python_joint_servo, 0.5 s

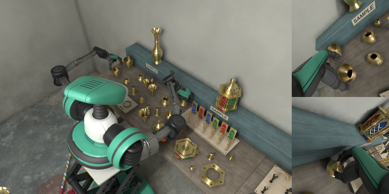R joints 85 7 -73 64 32 -103 96, 644 -52 59, -1 0 -100, 65 -76 0, 28, tips 15 24 124, 24 69 125, 6 67 125, -10 42 56, -22 42 52. L joints 64 89 -55 85 95 -51 -8, 527 549 87, 0 -1 -100, -100 3 0, 84, tips 15 3 124, 24 -96 126, 6 -96 125, -10 -40 66, -22 -39 59. Torso joints 190. Base. Camera -198 -687 1208, 43 53 -73, 73 -68 -7
right.servo_j([1.482, 0.120, -1.266, 1.118, 0.556, -1.803, 1.684])
right.gripper.move(0.028)
right.move_thumb(0.015, 0.024, 0.124)
right.move_index(0.024, 0.069, 0.125)
right.move_middle(0.006, 0.067, 0.125)
right.move_ring(-0.010, 0.042, 0.056)
right.move_little(-0.022, 0.042, 0.052)
left.servo_j([1.111, 1.555, -0.966, 1.480, 1.654, -0.881, -0.138])
left.gripper.move(0.084)
left.move_thumb(0.015, 0.003, 0.124)
left.move_index(0.024, -0.096, 0.126)
left.move_middle(0.006, -0.096, 0.125)
left.move_ring(-0.010, -0.040, 0.066)
left.move_little(-0.022, -0.039, 0.059)
torso.move(0.190)
base.move(0.000, 0.000, 0.000)

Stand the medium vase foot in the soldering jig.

right.servo_j([1.487, 0.118, -1.263, 1.116, 0.557, -1.807, 1.680])
right.gripper.move(0.013)
right.move_thumb(0.017, 0.035, 0.122)
right.move_index(0.023, 0.062, 0.124)
right.move_middle(0.006, 0.063, 0.124)
right.move_ring(-0.010, 0.043, 0.055)
right.move_little(-0.022, 0.042, 0.051)
left.move_little(-0.021, -0.039, 0.059)
